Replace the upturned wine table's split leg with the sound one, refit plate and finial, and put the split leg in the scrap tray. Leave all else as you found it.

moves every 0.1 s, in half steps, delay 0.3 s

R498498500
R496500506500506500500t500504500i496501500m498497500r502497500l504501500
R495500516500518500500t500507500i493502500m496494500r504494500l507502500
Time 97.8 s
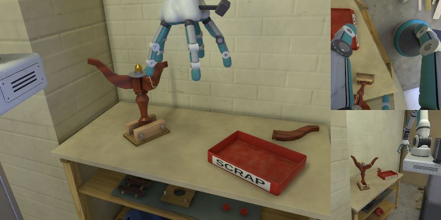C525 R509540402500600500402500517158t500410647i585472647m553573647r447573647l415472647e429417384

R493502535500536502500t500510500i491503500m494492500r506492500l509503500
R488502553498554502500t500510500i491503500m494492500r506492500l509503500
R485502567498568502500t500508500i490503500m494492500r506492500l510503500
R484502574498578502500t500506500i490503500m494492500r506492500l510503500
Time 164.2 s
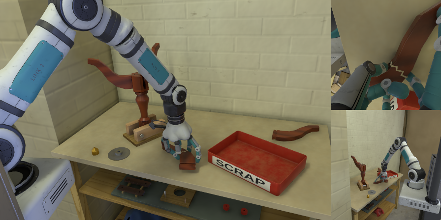C525 R502647462503600501598497521065t500494645i611464630m527542652r462555649l520506593e448508418

hold
Rt500493500m507509500r495507499
Rm508510500r493509499
Rt500493500m508511500r492510498
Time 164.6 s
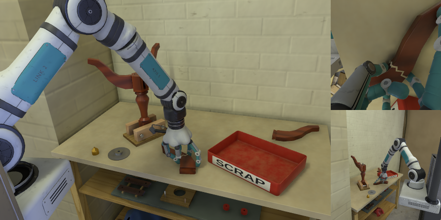C525 R502650462503600502598497521065t500494645i611464630m527542652r462555649l520506593e449510419

Rt500493499m507510499r495506499
Rt500493499m503505499r499502500
Rt500491500m499499499r500499501
Rt500488503m501499499r500498500
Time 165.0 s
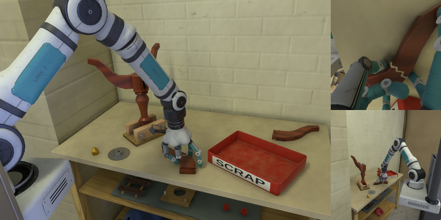C525 R502650462503600502598497521085t500487645i611464630m534551652r456563648l520506593e449510419

Rm502500499
Rm503501498
Rt500498500r499500499
Rm501500498
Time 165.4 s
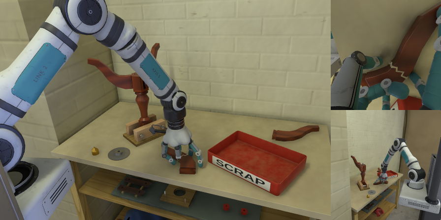C525 R502650462503600502598497521095t500475646i611464630m536552651r455563648l520506593e449510419

Rm500498499
R500496498m498496498
R500480498m497496498
R500460500500502500500
R502440502500508500500
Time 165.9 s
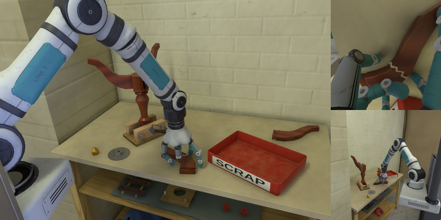C525 R502650462503600502598497521097t500472646i611464630m537552648r454563647l520506593e449510419

R510430505500520502500
R531436516500550502500
R552454528500580504500
R565472535500594504500
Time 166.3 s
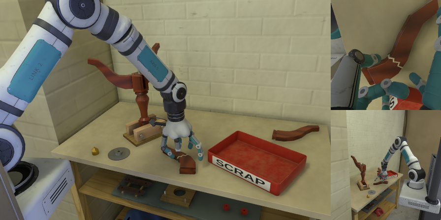C525 R503641463503600502598497517094t500472646i611464630m535548647r454563647l520506593e447506417

R567484535500598502500
R567490535500598502500
R565494535500598502500
R565496535500600500500
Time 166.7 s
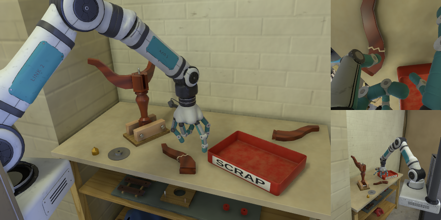C525 R514632469501600501592499460094t500472646i611464630m535548646r454563647l520506593e449508417

R565496535500598500500
R559496531502588500500
R548496524502576498500
R531496516500554498500
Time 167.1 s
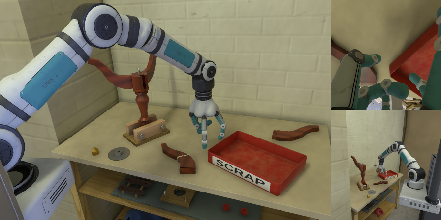C525 R529631477500600500541500409094t500472646i611464630m535548646r454563647l520506593e457519421

R519498511500532498500
R508498505502514498500
R500496500502504500500
hold
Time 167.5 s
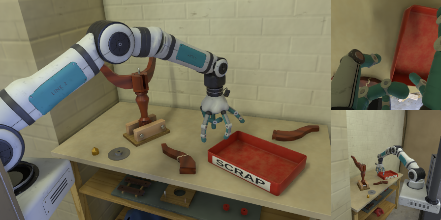C525 R538631482500600500493500400094t500472646i611464630m535548646r454563647l520506593e462530425

hold
hold
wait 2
R496498500
hold
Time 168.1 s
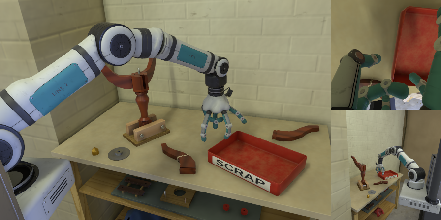C525 R539631482500600501489501401094t500472646i611464630m535548646r454563647l520506593e463531425

hold
R498496498
hold
B501497500
B503490500
B507479500
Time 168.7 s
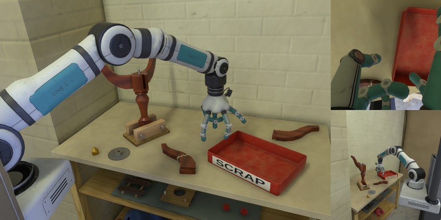C525 R539631482500600501489501401094t500472646i611464630m535548646r454563647l520506593e463531425

B511467500
B515456500
B518448500
B519443500
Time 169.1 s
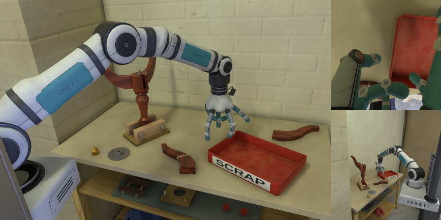C525 R544630483500600501489501401094t500472646i611464630m535548646r454563647l520506593e467531426

B520440499
B520438499
B521439500
B520442500
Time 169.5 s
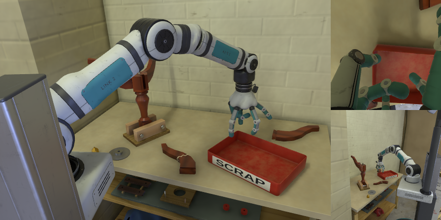C525 R568631487500600500489500401094t500472646i611464630m535548646r454563647l520506593e489531429

B518447500
B515454500
B512463500
B509473500
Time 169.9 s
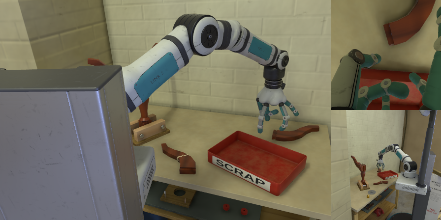C525 R596631491500600500489500401094t500472646i611464630m535548646r454563647l520506593e517531433

B505485500
hold
hold
hold
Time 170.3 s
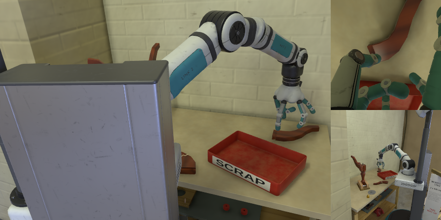C525 R611631493500600501489501401094t500472646i611464630m535548646r454563647l520506593e534530435

hold
hold
hold
hold
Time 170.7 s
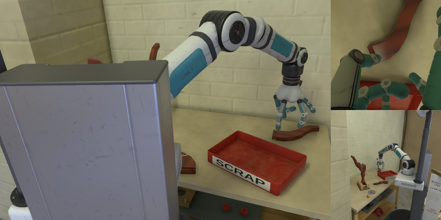C525 R611631493500600501489501401094t500472646i611464630m535548646r454563647l520506593e535530436

hold
R506498506
R515498515
R522498522
R524498524
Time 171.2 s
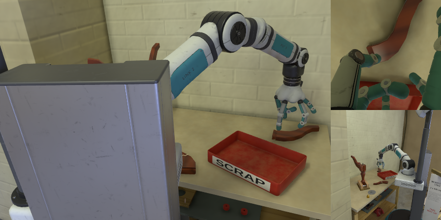C525 R611631493500600501489501401094t500472646i611464630m535548646r454563647l520506593e535531436

R522498520
R513498513
R504498506500500498500
R500498500
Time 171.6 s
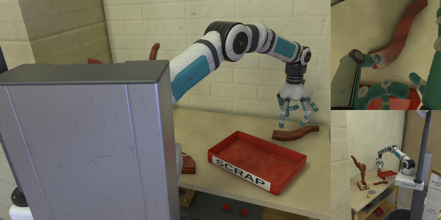C525 R616631497500600500489500401094t500472646i611464630m535548646r454563647l520506593e538539438

hold
hold
Rt500502500m499498500r501498500
hold
